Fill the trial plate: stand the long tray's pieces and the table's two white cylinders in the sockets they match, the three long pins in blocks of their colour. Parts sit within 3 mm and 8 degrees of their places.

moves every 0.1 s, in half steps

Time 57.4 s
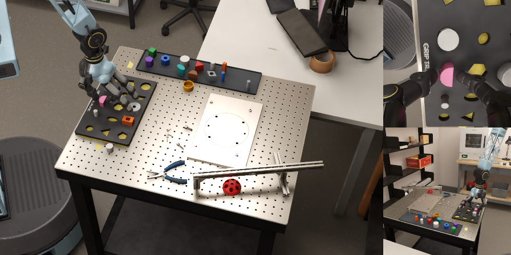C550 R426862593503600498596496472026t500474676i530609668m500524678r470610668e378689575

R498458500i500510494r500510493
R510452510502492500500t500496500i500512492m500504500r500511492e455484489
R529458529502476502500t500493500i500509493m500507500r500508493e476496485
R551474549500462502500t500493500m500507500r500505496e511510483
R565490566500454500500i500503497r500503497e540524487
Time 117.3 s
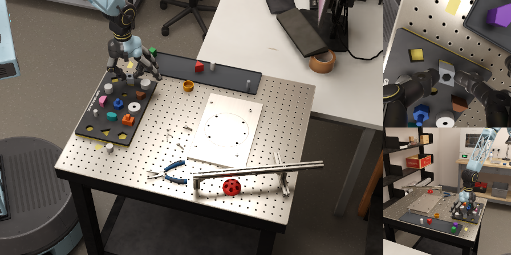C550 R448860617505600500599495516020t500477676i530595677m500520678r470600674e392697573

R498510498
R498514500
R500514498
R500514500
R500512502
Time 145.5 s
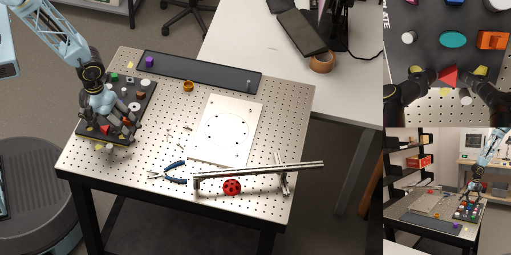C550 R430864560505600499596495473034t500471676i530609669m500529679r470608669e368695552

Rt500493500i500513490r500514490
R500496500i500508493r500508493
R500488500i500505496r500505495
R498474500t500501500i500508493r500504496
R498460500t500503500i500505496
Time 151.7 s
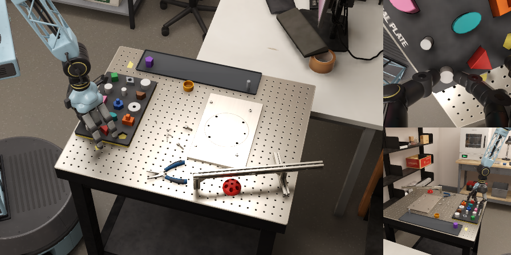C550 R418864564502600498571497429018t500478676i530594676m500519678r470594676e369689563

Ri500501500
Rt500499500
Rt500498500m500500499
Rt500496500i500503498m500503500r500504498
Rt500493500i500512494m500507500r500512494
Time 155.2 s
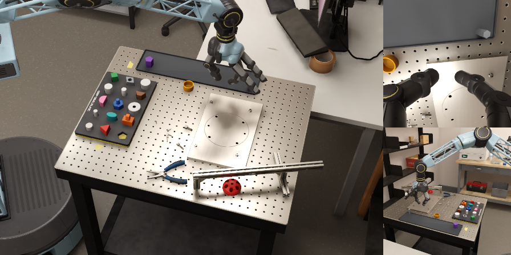C550 R533850606504600499592496461024t500475675i530625656m500522678r470624657e428736575

R606504539499488496500e565588558
R586512531497492496500e552580552
R560518522497494496500e535560540
R529514510
hold
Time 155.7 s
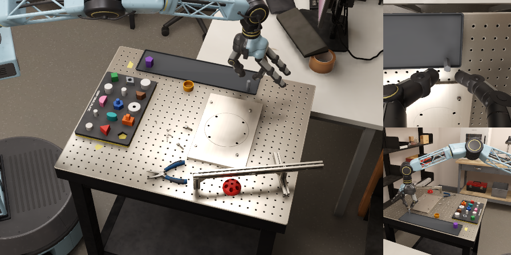C550 R551853613504600498594495467024t500475675i530625657m500522678r470624657e440754587

R502500500
hold
R500500500
R500506500
R500516500502500500500
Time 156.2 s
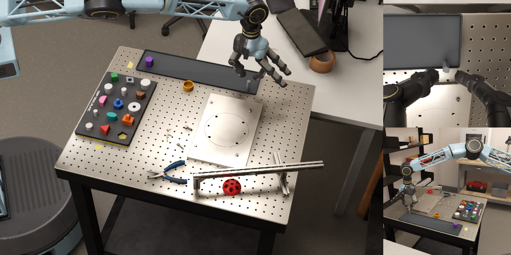C550 R552853613506600498594494467024t500475675i530625657m500522678r470624657e440754587

R500528502
R500530500
R500524500t500502500m500497500
R500516500t500504500m500495500
R500510500m500495500
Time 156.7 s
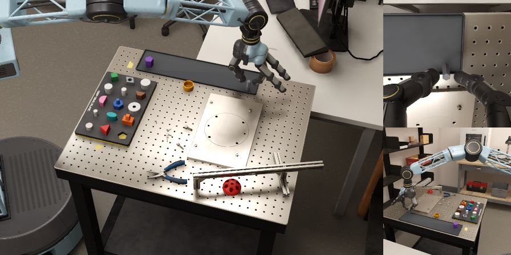C550 R552860613505600499594494467020t500477675i530625657m500520678r470624657e441757586

Rt500504500m500495500
Rt500504500m500495500
Rt500504501m500495500
Rt500504501m500495500
Rt500500499m500498499
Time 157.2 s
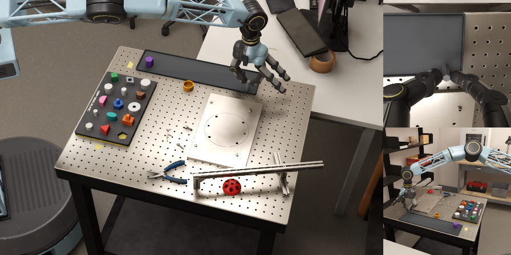C550 R552860613506600499594494467009t500482676i530625657m500514679r470624657e441757586

Rt500503498i500497503m500494497r500498501
R500498500t500505497i500493506m500489495r500494505
R500492500t500507497i500493506m500489495r500493506
R500482500i500492506m500489496r500492506
R498470500i500492506r500492506
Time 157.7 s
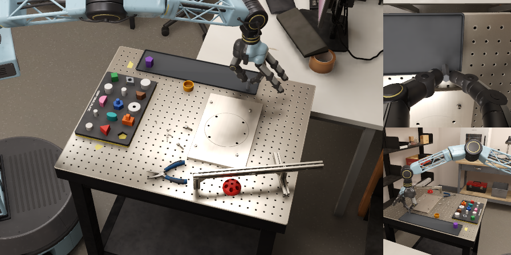C550 R552859613506600499594494467007t500482675i530618663m500513678r470617663e441756586

R496458501i500492506r500492506
R478446501500498502500i500492505r500492505
R457442501i500492505r500492505
R427456501500498500500i500492505r500492505e453418461
R405478504i500492505r500492505e443412455
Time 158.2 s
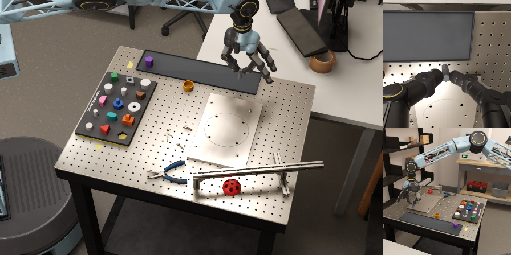C550 R541847614506600498595494468007t500482675i530604672m500513678r470604672e434743583

R391496505500498500500e440414457
R389498505e440418466
R384500504500498502500
R386498503
R386498503500498502500
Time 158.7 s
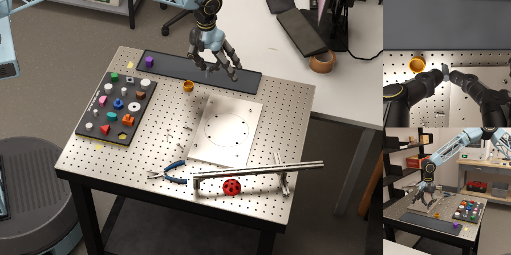C550 R513846615507600498595493470007t500482675i530600675m500513678r470599675e418721575

R387498505e441440484
R386500503503498504500
R386500503503496504500
R386500503
R387498507500498502500e440446504
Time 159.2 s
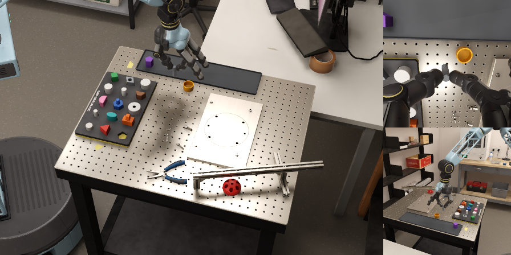C550 R484846616506600499596493472007t500482675i530600675m500513678r470599675e403706573

R388500503e440450504
R388500503500498502500e440452508
R386500503e439452513
R389500505500498502500e440456515
R403508504500498502500e452466514
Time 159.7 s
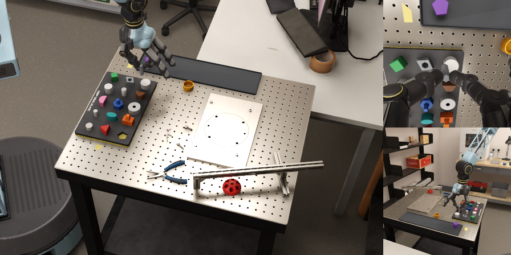C550 R456847617507600499596493474007t500482675i530600675m500513678r470599675e387692577

R421518504e470478512
R453522502e493494508
R482522500e510504500
R498514500e512508498
hold
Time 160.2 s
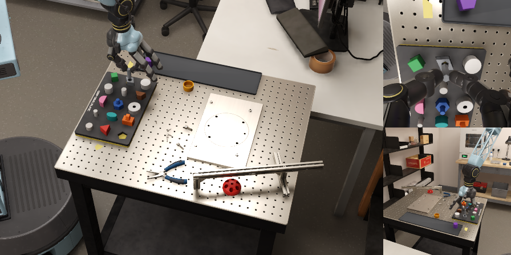C550 R448851617506600499596494474007t500482675i530599675m500513678r470599675e384690579

hold
hold
hold
hold
R500506500500502498500
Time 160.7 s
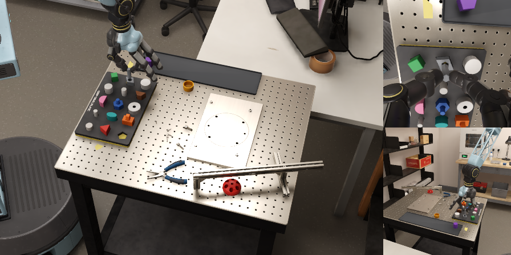C550 R448851617506600499596494474007t500482675i530599675m500513678r470599675e384691579

R500512498499502496500
R500514500499502496500
R500514498
R500518500
R498526500
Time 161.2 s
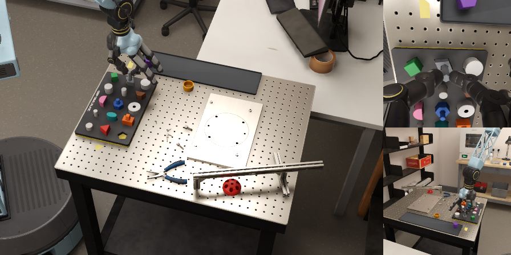C550 R448855617508600499596492473007t500482675i530599675m500513678r470599675e387691581

R498528500
R500526500
R500516500
hold
hold
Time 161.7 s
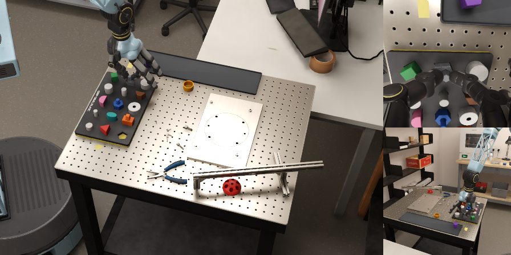C550 R448860617508600499596492473007t500482675i530599675m500513678r470599675e391694582

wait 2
Rt500503499m500495498
Rt500499500m500499500
Rm500501500
hold
Rt500499500m500501500
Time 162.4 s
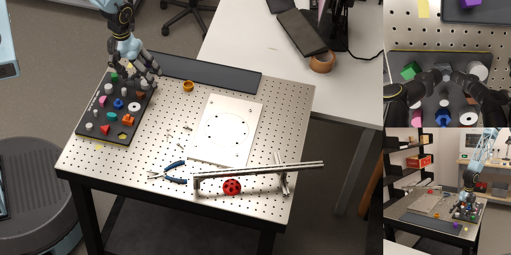C550 R448860617508600499596492473011t500480675i530599675m500515678r470599675e391693582

Rm500501500
Rt500495500m500504500
Rt500496500
Ri500508495m500505500r500508495
Rt500499500i500514491r500515491
R500496500i500519487r500516490
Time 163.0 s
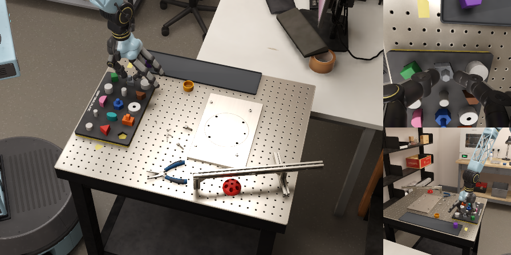C550 R448860617508600499596492473020t500476675i530609669m500520678r470610669e391693582

R500488500i500515489r500513490
R500478498i500511491m500501500r500511491
R500468500i500507495r500509492e476486491
R507464513500502500500t500497501m500504500e481488496
R522468536500506502500t500493501m500507500e500496508
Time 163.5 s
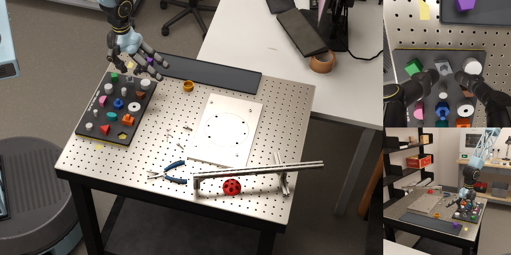C550 R449853618508600498596492472024t500475676i530624657m500523678r470621660e386691581

R535480562501510504500t500491500m500509500r500505496e523510522
R545490580501510504500t500493500i500501499e543520530
R549500586501512504500r500502498e554528534
R549508586501512504500e561532538
R542522573500510502500i500502498e558534535
